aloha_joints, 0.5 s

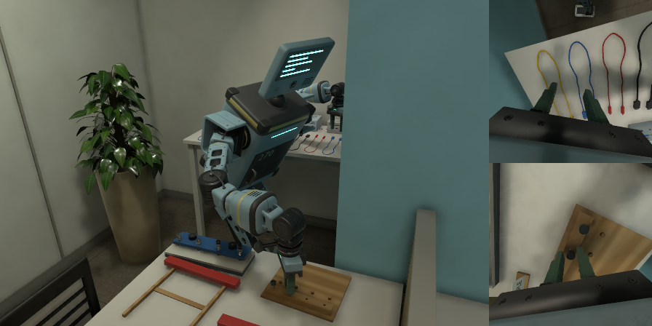R joints 107 53 -73 58 -100 90 132, 603 -508 806, 0 0 -100, -79 62 0, 25. L joints 125 145 -74 139 -79 104 -102, 114 521 931, -1 1 -100, -99 13 1, 50. Torso joints 336. Base. Camera 1137 -1180 1547, -66 64 -38, 71 70 -5
[2.185, 2.524, -1.297, 2.430, -1.373, 1.812, -1.782, 0.46, 1.872, 0.925, -1.275, 1.021, -1.750, 1.564, 2.310, 0.22, 0.336, 0.000, 0.000, 0.000]

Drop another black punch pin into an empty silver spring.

[2.185, 2.524, -1.297, 2.430, -1.373, 1.812, -1.782, 0.46, 1.872, 0.925, -1.274, 1.021, -1.750, 1.564, 2.310, 0.06, 0.336, 0.000, 0.000, 0.000]
